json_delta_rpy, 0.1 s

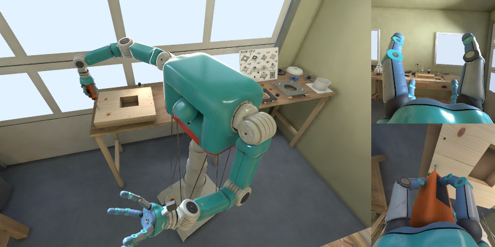R 401 -678 210, 4 -1 -100, -67 74 -3, 35, tips 0 -24 122, 25 0 121, 0 24 121, -23 0 121. L 513 282 419, 82 -23 51, -55 -52 65, 126, tips 0 73 123, 73 0 123, 0 -73 123, -73 0 123. Base. Camera 467 480 910, -43 -57 -70, -82 57 3

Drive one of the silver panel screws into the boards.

{"right": {"position": {"x": 0.1, "y": -0.6, "z": 0.2}, "grip": 0.16}}
